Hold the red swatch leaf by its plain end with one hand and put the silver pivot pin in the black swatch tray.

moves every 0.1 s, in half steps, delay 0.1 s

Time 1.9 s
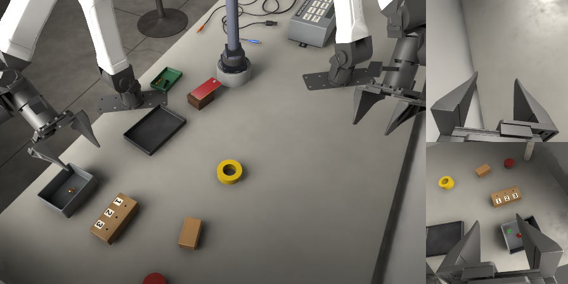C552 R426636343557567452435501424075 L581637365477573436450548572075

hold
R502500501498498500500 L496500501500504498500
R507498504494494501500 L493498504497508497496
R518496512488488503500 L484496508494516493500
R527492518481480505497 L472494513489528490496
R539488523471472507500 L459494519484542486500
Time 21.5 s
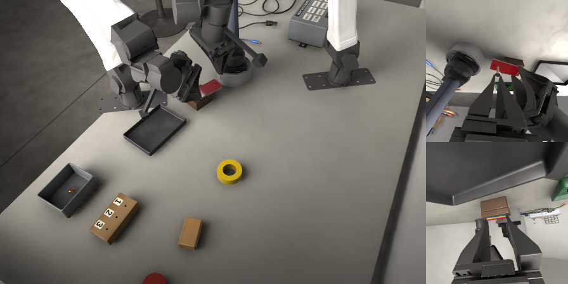C552 R480653409565558548444495582038 L492632413471591528426497433009

L504454396530464513500
L494470394532464511500
L481486393532464511500
L468498397534464512500
L458510399534464514500
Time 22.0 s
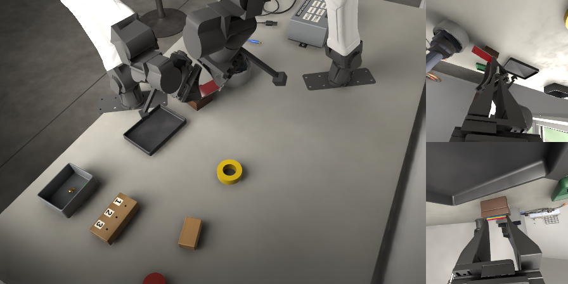C552 R480653409565558548444495582038 L491622387451579537449508415009

L449520404534464514500
L441532414536466512500
L432540427535468510500
L422548444535470508500
L412550461534470506500
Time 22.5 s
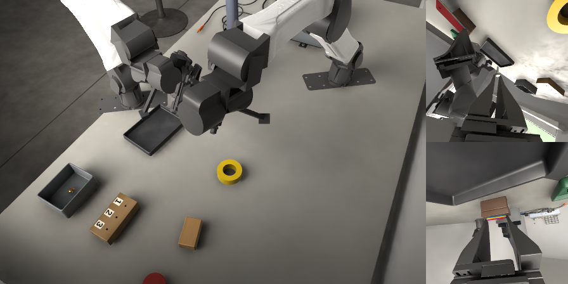C552 R480653409565558548444495582038 L475628363429559538475530408009

L407544482533470500500
L403534506532470496500
L406526530529474491500
L419520545523478486500
L441524550515484480500
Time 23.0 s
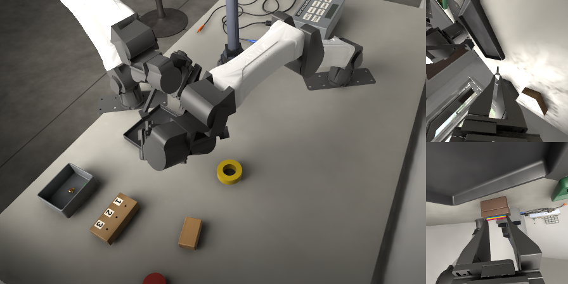C552 R480653409565558548444495582038 L452636362421551533498552415009

L459534552513488476500
L481544548510492475500
L494548543510494475500
L503542536507498478500
L505536530506500482500
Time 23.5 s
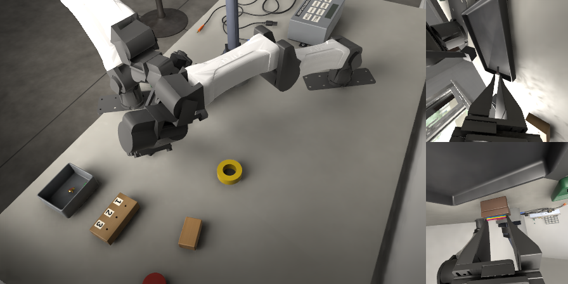C552 R480653409565558548444495582038 L444642373427561531513557419009

L508536523504500484500
L509544518
L510548514
hold
hold
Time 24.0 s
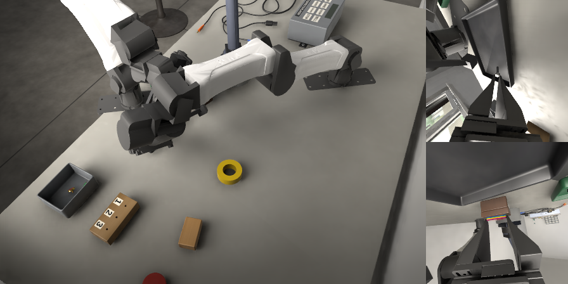C552 R480653409565558548444495582038 L445645375430563533516559421009

L490502502
L482496502
L483504506
L492520508
L499526504
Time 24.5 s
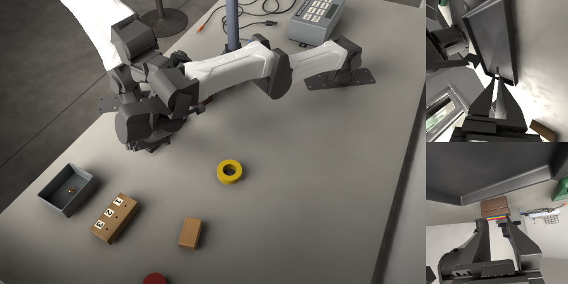C552 R480653409565558548444495582038 L443646377431564533516558420009

L496510501
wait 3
L488484493
L488490493
L484488496
L489488497495500505506
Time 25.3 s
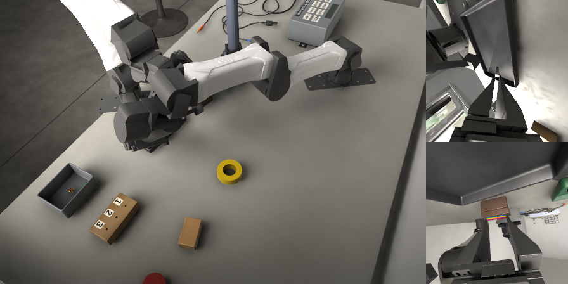C552 R480653409565558548444495582038 L444651377433566534518559421009

hold
hold
hold
L490470494494500508507
hold
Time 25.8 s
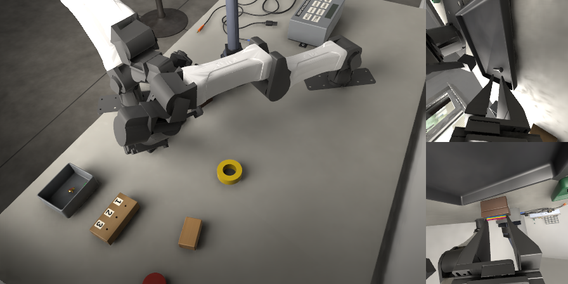C552 R480653409565558548444495582038 L444654377434567535519560422022

L487464497492500508500
hold
hold
L486440487490502517500
L488436485488504518503
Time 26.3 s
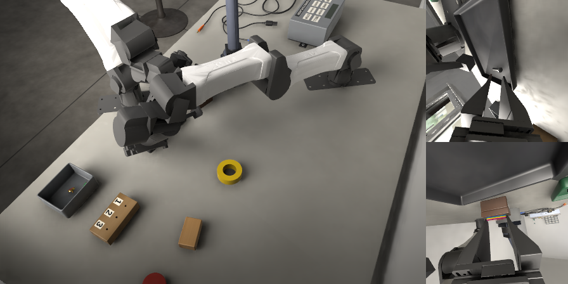C552 R480653409565558548444495582038 L445653377434567534519559422022

L493450481486508520500
L501462473485512520500
L515464463485516522500
L533466459485518522500
L545462458483518523500
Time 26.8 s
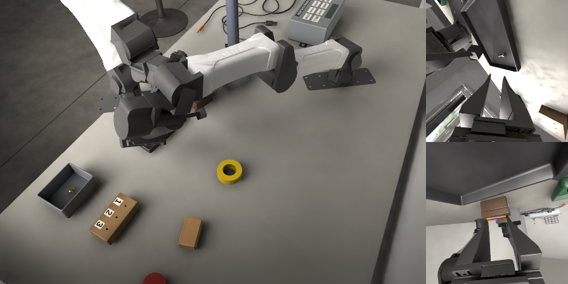C552 R480653409565558548444495582038 L447642370427559535501551414025

L554456460483518523500
L554452461486516518500
L560458466493512512500
L560466475498508507500
L555466480
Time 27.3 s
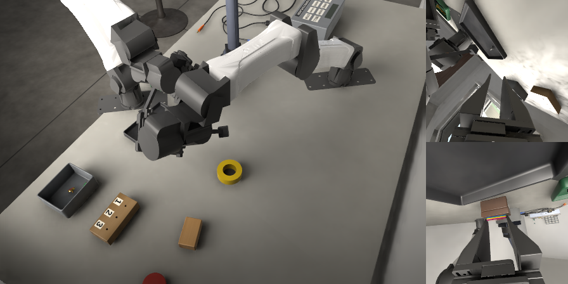C552 R480653409565558548444495582038 L459636361424553538486543411025

L538466486
L522472490497500503500
hold
hold
hold
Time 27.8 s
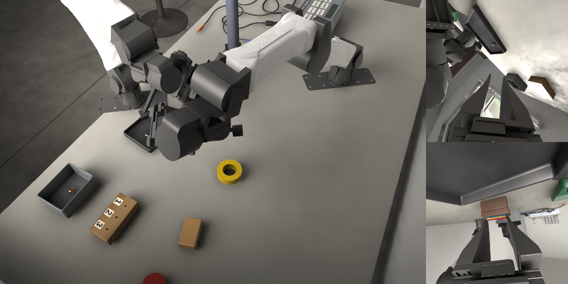C552 R480653409565558548444495582038 L465632359424553538484542410025

R494508501499500504510
R494508501499500504505
hold
hold
R492508500499500504505
hold
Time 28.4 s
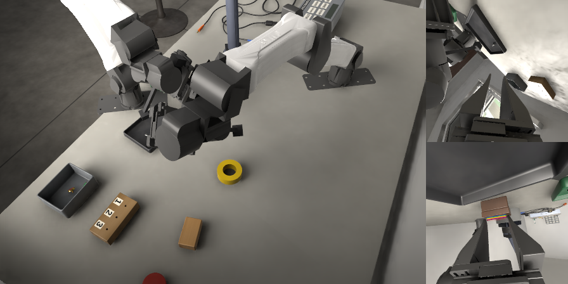C552 R481653409566558548444495583046 L465632359424553538484542410025

hold
R494508501
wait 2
R494506500
R494502500
R494490500499500504500
R498476499
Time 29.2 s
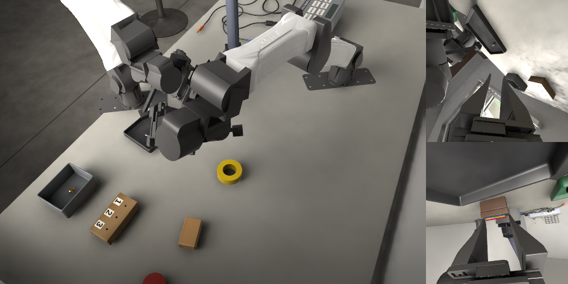C552 R480653409565558549444494583048 L465632359424553538484542410025

R501460498
R505450497
R515444500
R526444504
R532452504
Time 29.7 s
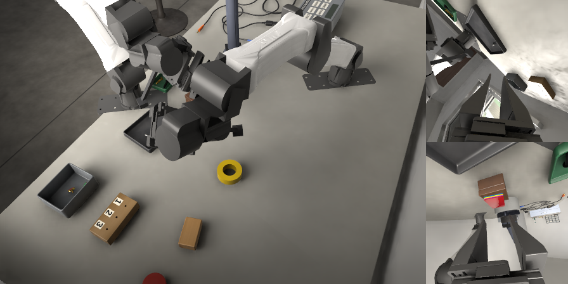C552 R483641410564559548444494582048 L465632359424553538484542410025

R536464503
R533476500
R524484498
R516490496
hold
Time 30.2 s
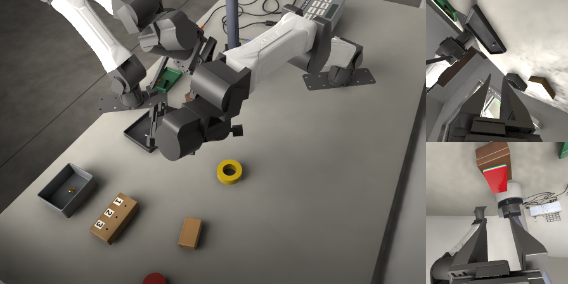C552 R489635410564560548444493583048 L465632359424553538484542410025

hold
hold
hold
hold
hold
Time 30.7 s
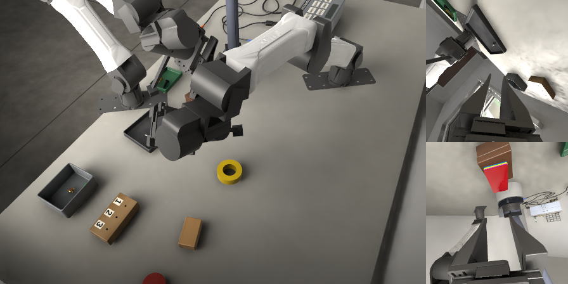C552 R489635410564559548444493582048 L465632359424553538484542410025

hold
hold
hold
hold
hold
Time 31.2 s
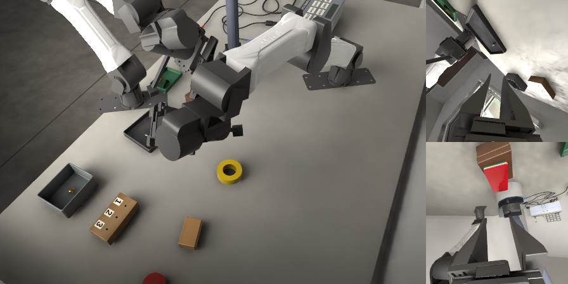C552 R489635410564559548444493582048 L465632359424553538484542410025

done
